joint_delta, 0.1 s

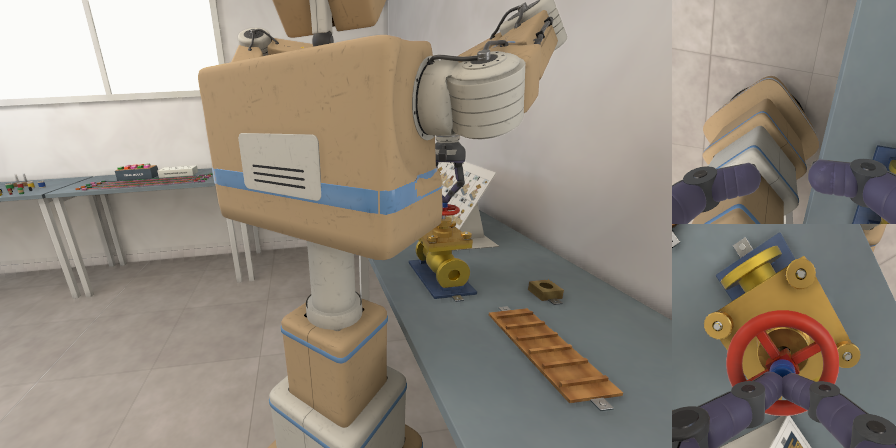R joints 114 4 -113 94 -67 22 78, 381 -91 248, 0 0 -100, -20 98 0, 0, tips 0 -8 146, 0 5 146. L joints 132 35 -117 123 -71 28 -38, 326 252 317, 0 0 -100, 84 -54 0, 25, tips 0 21 130, 0 -20 131. Torso joints 638. Base. Camera -495 -432 504, 72 60 -34, 63 -78 -5

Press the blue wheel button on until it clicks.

R491500496500503492500500t500503498i500496498 L499499500497500501499501t500500500i500501500 B500500500
